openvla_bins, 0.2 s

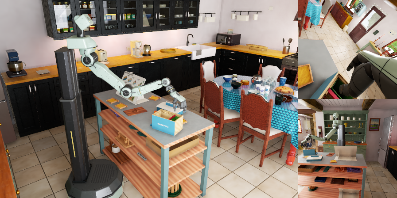R 254 93 1906, -2 96 29, 89 15 -42, 34, tips 19 19 149, 19 93 150, 8 53 89, -13 49 79. Base. Camera 1007, -1 -92 -39

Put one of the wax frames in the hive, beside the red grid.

135 120 165 109 91 117 109 128 123 128 128 134 128 128 128 128 128 128 128 128 128 128
